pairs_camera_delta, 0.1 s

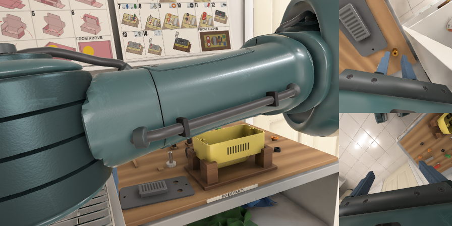R 481 -215 579, 9 97 25, -98 4 18, 110. L -128 174 476, 8 97 24, -41 25 -88, 28. Base. Camera 1213, -9 -97 -25

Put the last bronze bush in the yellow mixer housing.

R: position x=+0 y=+0 z=+0 | L: position x=+2 y=+14 z=+5 | base forward=+0 left=+0 turn_left=+0.0
